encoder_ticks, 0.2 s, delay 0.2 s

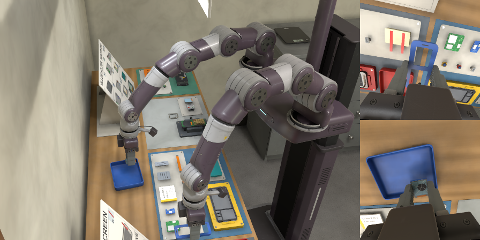R joints -11 81 5 47 -1 44 13, 603 -88 56, 5 0 -100, -3 -100 0, 31. L joints 17 52 22 79 0 27 -25, 485 318 99, 0 0 -100, -14 -99 0, 46. Torso joints 820. Base. Camera 742 1003 1070, -24 -76 -61, -96 29 1
1926,2971,2105,2587,2039,2544,2193,31,2240,2639,2300,2945,2047,2352,1767,46,820,0,0,2048

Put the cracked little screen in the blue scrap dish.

1925,2987,2104,2575,2034,2534,2189,29,2240,2640,2300,2944,2047,2353,1768,36,820,0,0,2048
